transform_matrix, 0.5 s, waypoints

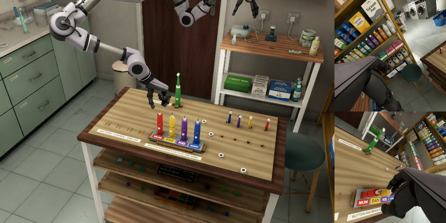R 266 -394 220, 12 -23 -97, 60 79 -12, 40, tips 15 19 124, 23 74 125, 5 75 125, -11 40 66, -27 38 59. L 520 278 461, 0 0 -100, -100 0 0, 96, tips 15 12 123, 26 -105 124, 5 -106 125, -16 -106 122, -40 -102 103. Base. Camera 679 -1402 953, -28 77 -58, 94 35 0
right matrix: -0.791 0.601 0.116 0.266 0.567 0.790 -0.232 -0.394 -0.232 -0.118 -0.966 0.220; gripper: 0.040; thumb: 0.015 0.019 0.124; index: 0.023 0.074 0.125; middle: 0.005 0.075 0.125; ring: -0.011 0.040 0.066; little: -0.027 0.038 0.059
left matrix: 0.000 -1.000 0.000 0.520 -1.000 0.000 0.001 0.278 -0.001 0.000 -1.000 0.461; gripper: 0.096; thumb: 0.015 0.012 0.123; index: 0.026 -0.105 0.124; middle: 0.005 -0.106 0.125; ring: -0.016 -0.106 0.122; little: -0.040 -0.102 0.103
base: 0.000 0.000 0.000

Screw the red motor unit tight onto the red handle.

right matrix: -0.861 0.509 0.005 0.264 0.509 0.861 -0.006 -0.379 -0.007 -0.003 -1.000 0.199; index: 0.023 0.075 0.125; middle: 0.005 0.074 0.125; ring: -0.012 0.040 0.066
left matrix: 0.000 -1.000 0.000 0.520 -1.000 0.000 0.000 0.278 0.000 0.000 -1.000 0.461
